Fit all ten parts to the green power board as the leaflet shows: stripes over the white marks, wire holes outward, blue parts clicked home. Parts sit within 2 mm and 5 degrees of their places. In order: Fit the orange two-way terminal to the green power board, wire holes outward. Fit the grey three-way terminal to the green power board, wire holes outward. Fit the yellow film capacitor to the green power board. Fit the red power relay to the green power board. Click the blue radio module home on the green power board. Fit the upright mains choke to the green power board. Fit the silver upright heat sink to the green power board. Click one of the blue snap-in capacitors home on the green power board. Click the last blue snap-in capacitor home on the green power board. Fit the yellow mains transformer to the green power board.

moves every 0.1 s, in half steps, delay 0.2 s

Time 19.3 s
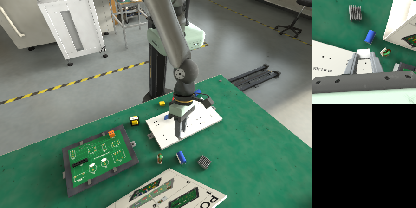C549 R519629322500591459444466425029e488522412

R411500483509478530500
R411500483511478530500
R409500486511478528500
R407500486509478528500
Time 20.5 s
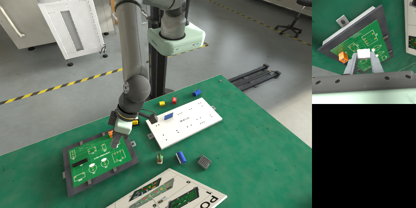C549 R459629313459587472512474404029e477536410

R411500483509478528500
R411500483509478528500
R415508485509480528500
R421516485509480526500
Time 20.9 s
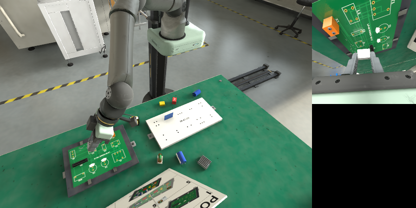C549 R439629309447579471532487406029e476543408

R441516488507484520500
R464512493504490512500
R484506497
hold
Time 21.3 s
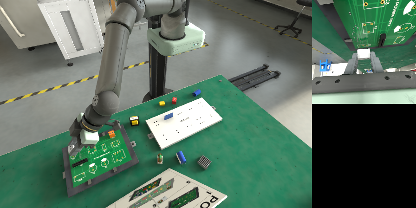C549 R424632307438572468545499411029e474551406

hold
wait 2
R502504500500500502500
R502508498
R502510498
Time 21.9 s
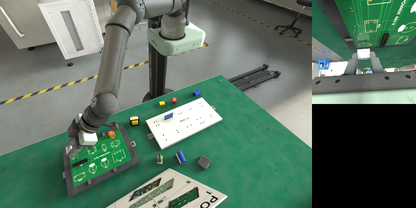C549 R422632306438571468546500411029e474553406

R500508500
R500508500
R500508500
R500506500
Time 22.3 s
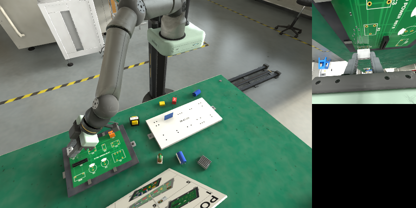C549 R423634306437571468546501411029e474554405

R500506500
R500506500
R500506500
hold
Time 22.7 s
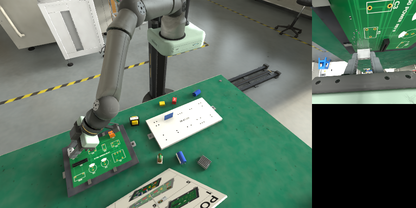C549 R423636306437571468546501411029e475555405

hold
R500504500500500500510
R500504500500500500508
hold
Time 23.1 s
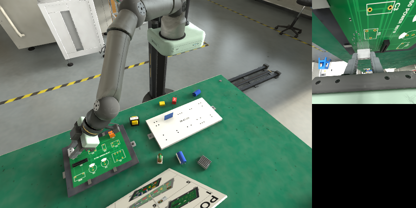C549 R423636306437570468546500411034e475555405

hold
R500496500
R500490500
R500482500
R500474500
